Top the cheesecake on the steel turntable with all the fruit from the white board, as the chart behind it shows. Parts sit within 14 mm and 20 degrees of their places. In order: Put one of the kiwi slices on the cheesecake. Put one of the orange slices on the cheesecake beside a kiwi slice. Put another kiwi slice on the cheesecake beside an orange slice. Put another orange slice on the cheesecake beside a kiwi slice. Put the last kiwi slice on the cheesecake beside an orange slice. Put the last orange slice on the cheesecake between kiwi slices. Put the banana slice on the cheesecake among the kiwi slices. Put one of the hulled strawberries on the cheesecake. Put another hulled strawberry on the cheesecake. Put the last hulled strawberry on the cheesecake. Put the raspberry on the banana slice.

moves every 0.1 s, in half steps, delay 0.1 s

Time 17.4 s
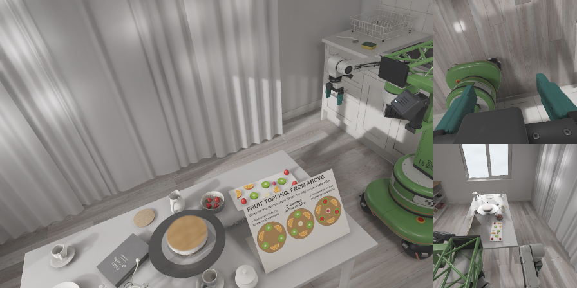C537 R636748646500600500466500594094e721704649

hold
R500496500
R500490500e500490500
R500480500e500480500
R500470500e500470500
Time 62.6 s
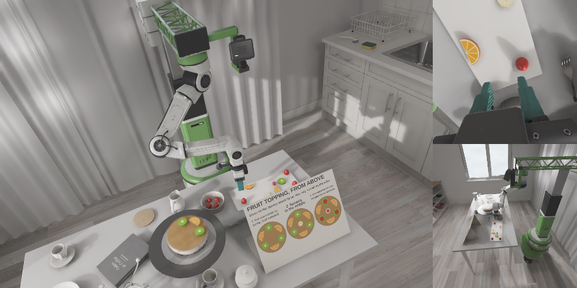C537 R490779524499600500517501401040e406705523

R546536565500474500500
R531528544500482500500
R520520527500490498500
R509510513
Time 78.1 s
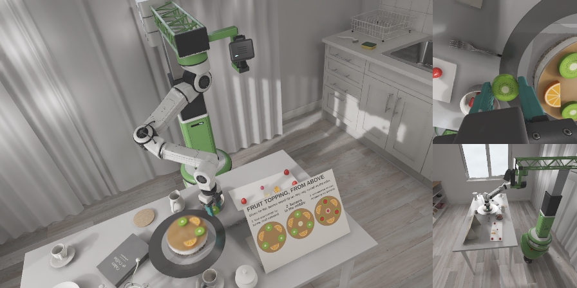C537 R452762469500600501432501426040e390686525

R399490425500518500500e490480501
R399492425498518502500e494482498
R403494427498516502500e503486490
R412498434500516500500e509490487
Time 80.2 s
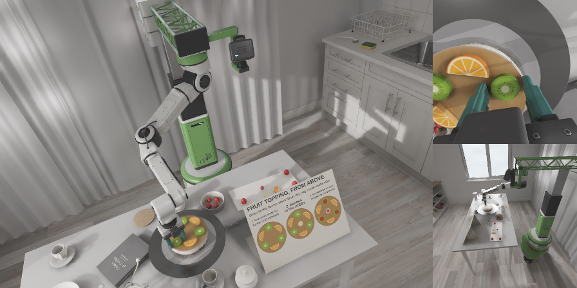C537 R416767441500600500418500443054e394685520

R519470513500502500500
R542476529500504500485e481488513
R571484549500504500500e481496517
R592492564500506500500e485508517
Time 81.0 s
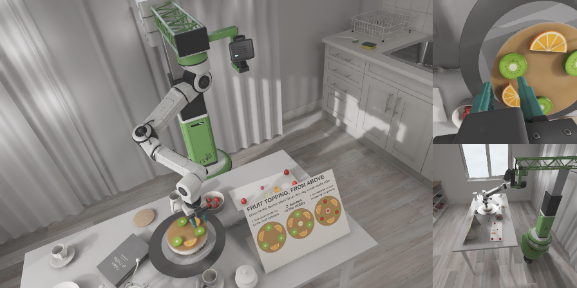C537 R446764462500600501414500450039e391688525

R609512574500506500500e524532494
R609516576500508500500e533538490
R609518574500508500500e541540487
R609518574502506498500e549542485
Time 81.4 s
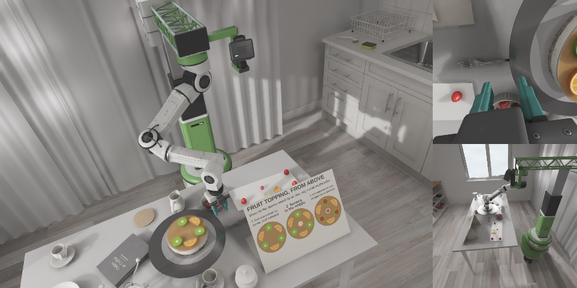C537 R472768480500600500411500455039e397696523

R609518574502506498500e555544484
R607520574500508500500e561546484
R607522574500508500500e569548485
R607524574500506500500e577546487
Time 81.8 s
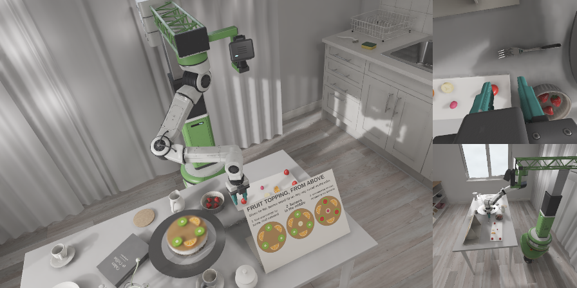C537 R494772496500600501408500460039e410705520

R607526574500506500500e583548490
R607528572500506500500e589546494
R607532572500508498500e592546500
R603532569500508498500e592542504
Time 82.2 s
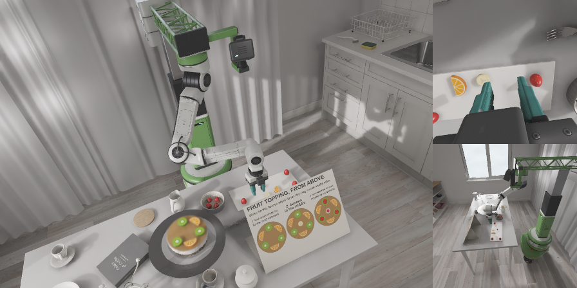C537 R514778510500600501407500464039e429715519

R594534565500506500500e586538510
R579532554500504500500e575530513
R556526538500504498500e551520512
R535518522
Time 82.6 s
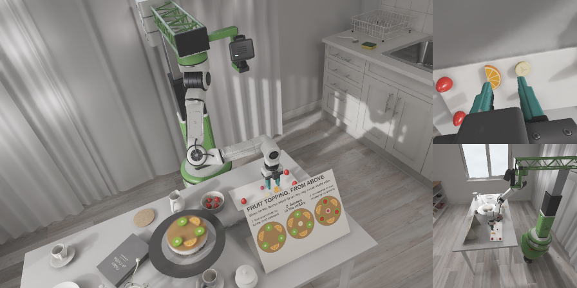C537 R531785522500600501405500468039e445721522

R515508511
hold
R500498500
hold
hold
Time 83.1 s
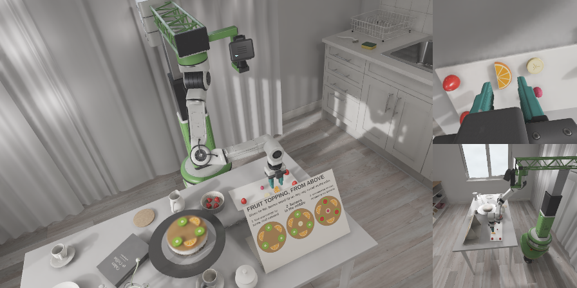C537 R532786523500600501405501468039e446722522

R500512500500504500500
R500526502500506500500
R500540502500506500500
R500546502498504500497
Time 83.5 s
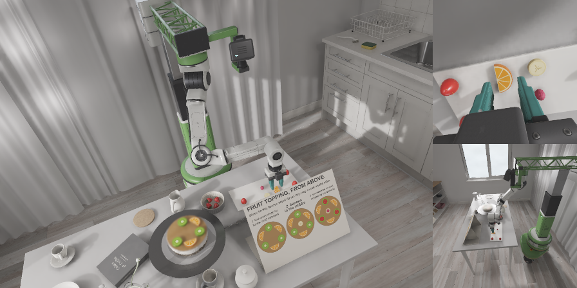C537 R532790523500600501404501471039e447724525

R500540502
R500526500500502500496
R500512500
hold
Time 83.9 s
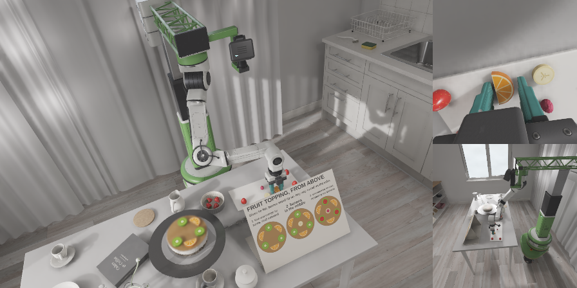C537 R532797524500600501404500472035e447726527

R500498500500500500497
hold
R500500500500500500497
R500500500
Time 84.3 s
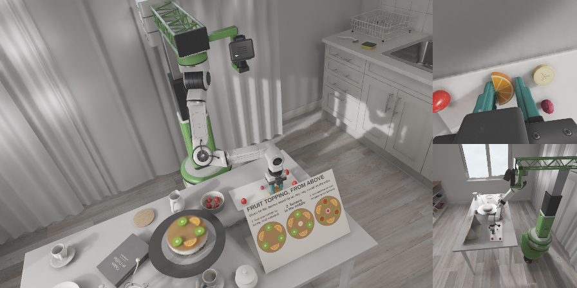C537 R532797524500600501404500472029e447726527

R500500500500500500497
hold
hold
R500498500
R500490500
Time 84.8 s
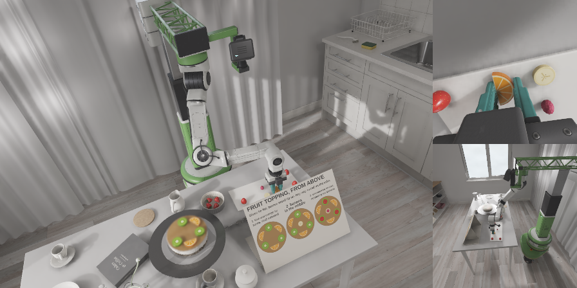C537 R532797524500600501404500472027e448726527

R500480500e497492490
R500462500e495488486
R500450502e495486486
R500450500
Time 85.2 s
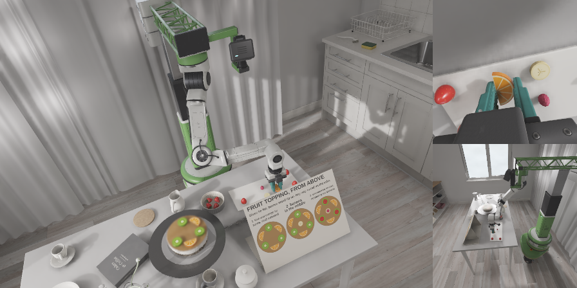C537 R532788524500600501404500472027e447724524

R500460500
R500476500
hold
hold
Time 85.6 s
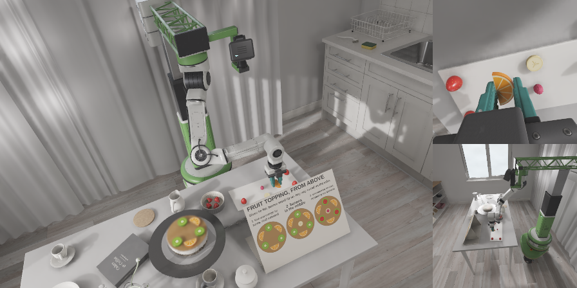C537 R532784523500600501404500472027e447723523

hold
R488494495
R475486488500502500500
R450476474500504500500
R428468463500506500500e428482497
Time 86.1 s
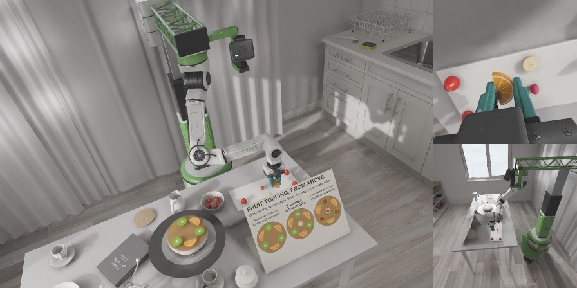C537 R529782522500600501404500473027e441722523

R407464450500510500500e410474498
R394464445500510500500e401470505
R386466440500510500500e399468513
R386468440500510502500e405466517
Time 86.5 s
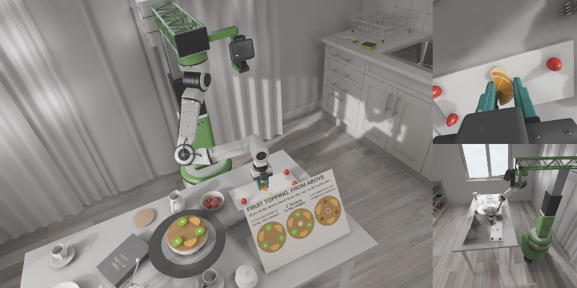C537 R509775511501600500402501479027e421716524

R386472440500512502500e410464522
R386474440500512502500e414462524
R384476440502510500500e420462529
R384476438502510500500e428462529
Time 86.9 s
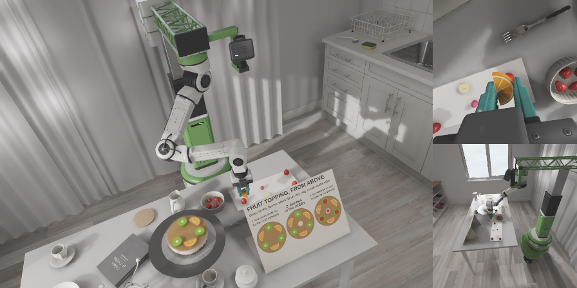C537 R485769497500600500401500488027e403708529

R384478438500510500500e436462530
R386480440500510502500e442462528
R384482440500510502500e450464527
R384482438500510500500e456466523
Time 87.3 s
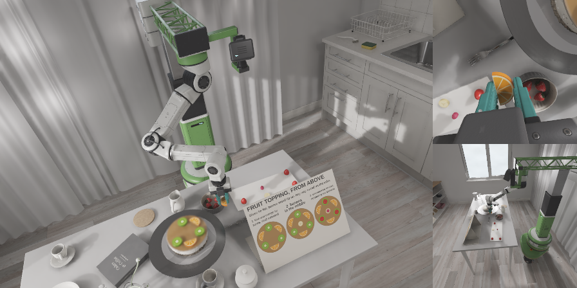C537 R458764482500600501400500496027e390700534

R384484438500512500500e463466519
R384484440500512502500e469468516
R384486440498510502500e475470510
R386490440500510500500e482472505
